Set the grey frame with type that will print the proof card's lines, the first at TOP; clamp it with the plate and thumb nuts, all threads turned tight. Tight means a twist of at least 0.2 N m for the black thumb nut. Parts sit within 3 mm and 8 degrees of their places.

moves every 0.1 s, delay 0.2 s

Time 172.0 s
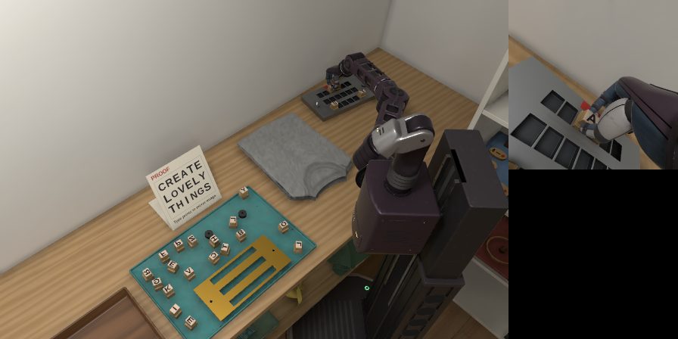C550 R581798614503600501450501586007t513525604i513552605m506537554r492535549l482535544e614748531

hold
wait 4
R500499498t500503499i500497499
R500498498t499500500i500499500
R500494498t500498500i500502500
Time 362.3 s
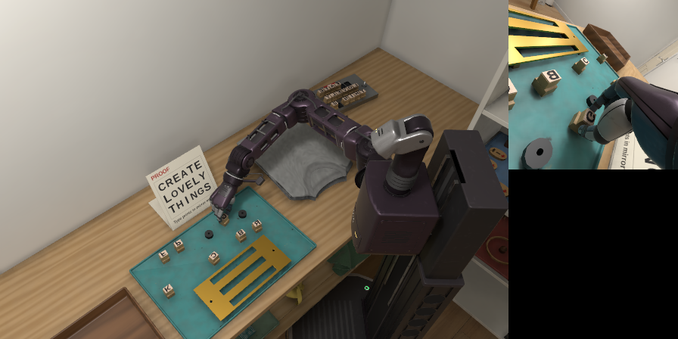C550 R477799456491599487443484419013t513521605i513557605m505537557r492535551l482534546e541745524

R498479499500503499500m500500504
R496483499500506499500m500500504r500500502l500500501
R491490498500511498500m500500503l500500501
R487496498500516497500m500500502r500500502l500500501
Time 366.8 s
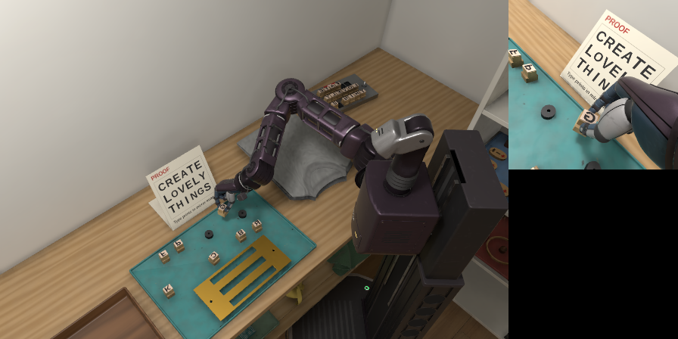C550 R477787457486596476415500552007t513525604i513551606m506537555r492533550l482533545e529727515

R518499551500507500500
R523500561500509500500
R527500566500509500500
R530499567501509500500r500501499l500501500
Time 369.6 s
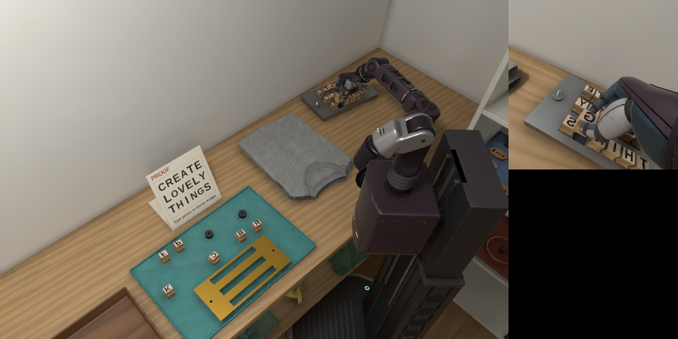C550 R586788592476596485447500585007t513525604i513551606m506537554r491535548l482535544e635749517

R500499499
hold
hold
hold
R498499499
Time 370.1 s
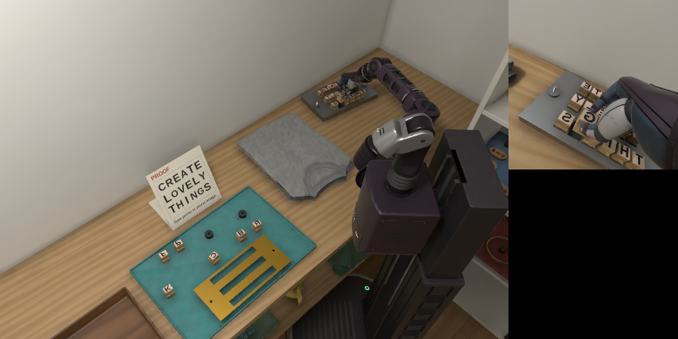C550 R587789592477596485447500585007t513525604i513551606m506537554r491535548l482535544e635749517

R497499499
hold
R498499499
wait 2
R500502498501501500500
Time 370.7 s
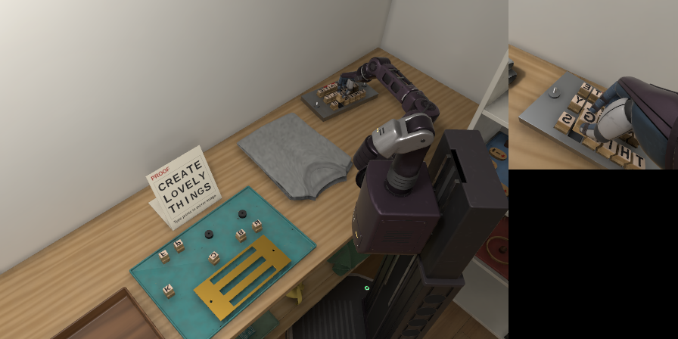C550 R587789593477596485447500585007t513525604i513551606m506537554r491535548l482535544e635749518

R500506498503502500500
R500512498503502500500
R499515498
R499516499
R499514499
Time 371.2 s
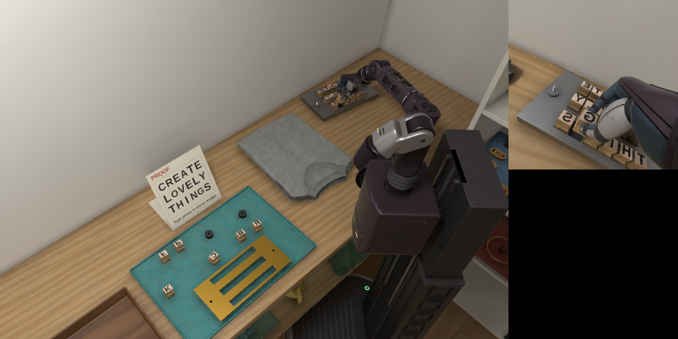C550 R587791592477597488449498586007t513525604i513551606m506537554r491535548l482535544e636750516

R499510499
R499507498
R499504499
R499503499
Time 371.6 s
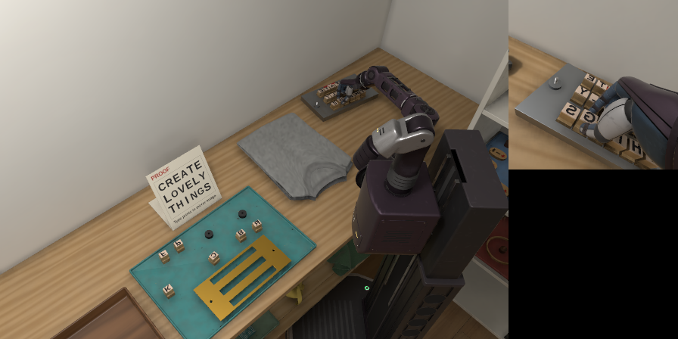C550 R587797592476597489449498586007t513525604i513551606m506537554r491535548l482535544e635753516

hold
hold
hold
R499499499t501504499i501496499
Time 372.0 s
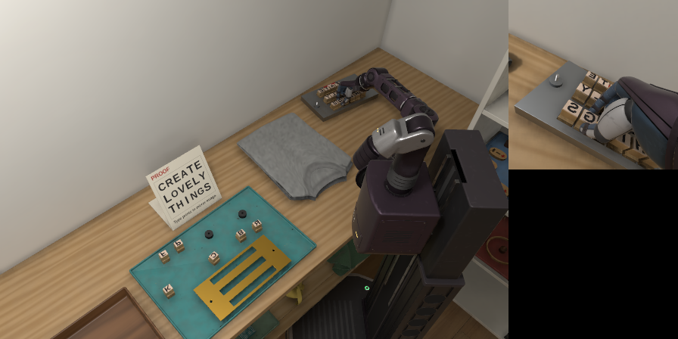C550 R587798592476597489449498586006t513525604i513551606m506537554r491535548l482535544e635754516

R499497499t500499500i500499500
R499494499t500498500i500502500
R499490499t500496500i500504500
R499484499t500490500i500512499m500500502r500500501l500500501
R498479498t500491500m500500504r500500503l500498502
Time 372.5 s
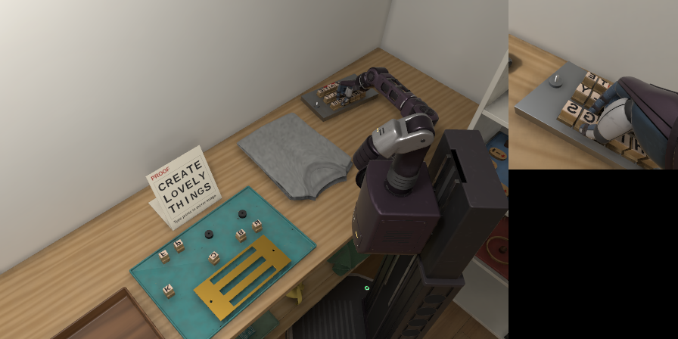C550 R587797592477597489449498586009t513523605i513552606m506537554r491535548l482535544e635753516

R495479496t500495500i500507500m500500505r500499503l500499502
R489484492m500500505r500498503l501498503
R479491486500499500500t500501500m500500504r500498503
R469497479500498500500l501499502
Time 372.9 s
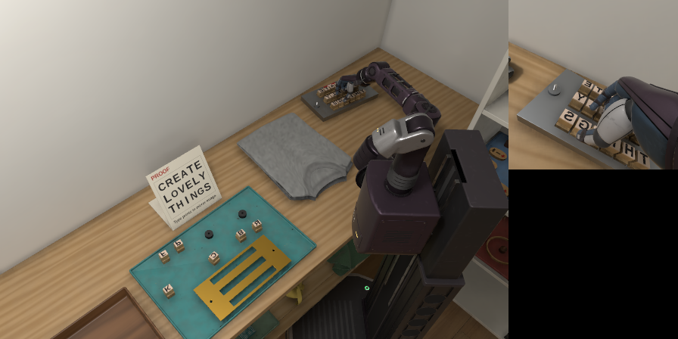C550 R587791592477597489449498586023t512515605i513563605m506537558r492535550l481534546e636750516

R457500470500497500500r500500502
R448500463500496500500l500500501
R444501457500496500500l500500501e494497506
R444501454499495500500r500500501l500500501e491500508
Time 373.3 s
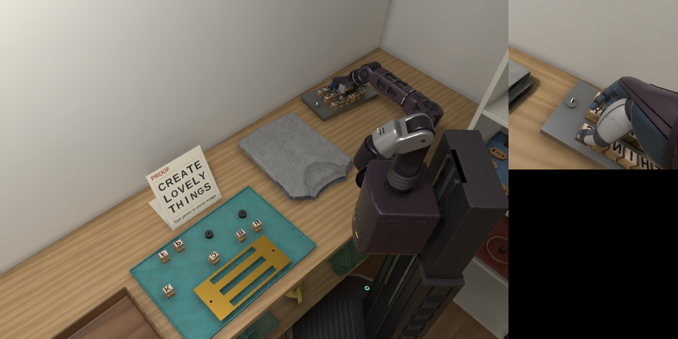C550 R576789585477597488447498585022t513516605i513563606m506537562r492533553l482532548e637748516

R446501451499496500500l500500501e489503509
R448501450499496500500r500501501
R451500449499496500500
R452500447499495500500e477503516
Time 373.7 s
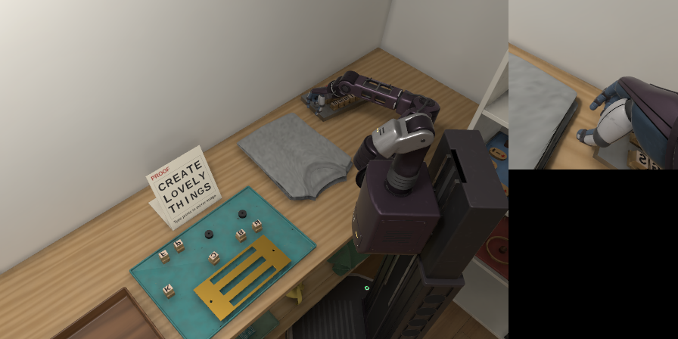C550 R554789568478597487443498582022t513516605i513563606m506537562r492533554l482532549e635747518

R453500445499495500500e474505517
R455499444500496501500e469505518
R457499443499496501500e464500520
R458499441499496500500e456496522
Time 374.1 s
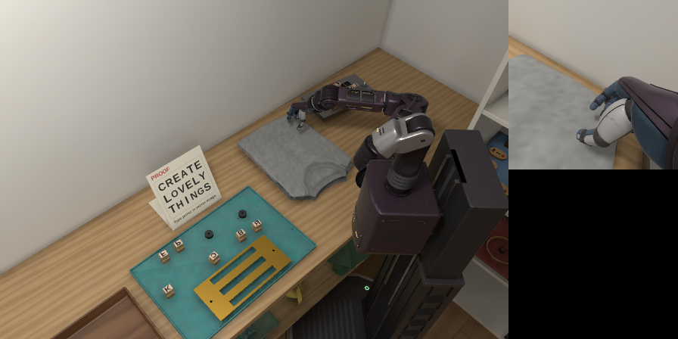C550 R536790548479597485438499578022t513516605i513563606m506537562r492534555l482532550e627748524

R460500442499496499500e450490523
R461499441500496500500e440480522
R462500440500496500500e431473519
R463500439499496500500
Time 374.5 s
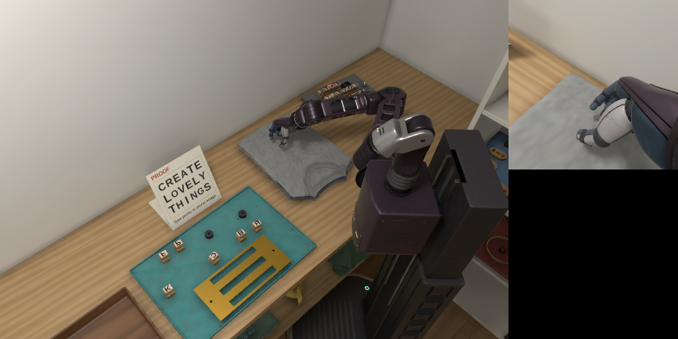C550 R520789527480596483434499575022t513516605i513563606m506537562r492534555l482532550e610747533

R463500439499497500500
R464499438499497500500
R465499437500497500500e411476481
R466499436500497500500e414476471
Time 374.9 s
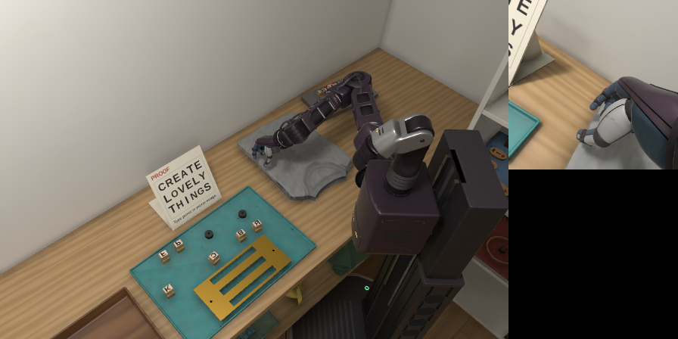C550 R505790504481596482431499572022t513516605i513563606m506537562r492534555l482532550e581736538

R468499437e419478461
R470499435499498500500e426475453
R472500435e433472444
R473499434500498501500e440470434
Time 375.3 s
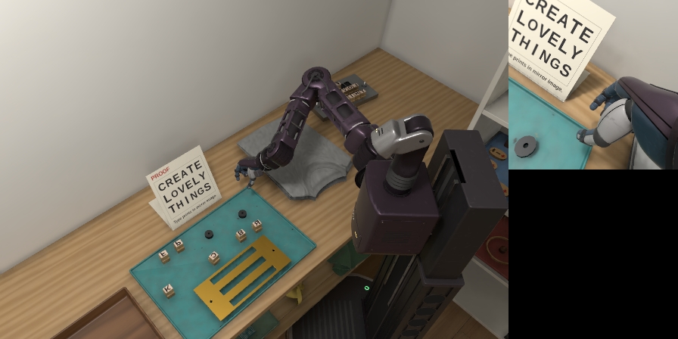C550 R491789480481596481428499570022t513516605i513563606m506537562r492534555l482532550e547727529

R475499434e450473431
R477499433e459477427
R480501433500499500500e468485430
R483505433e474497432
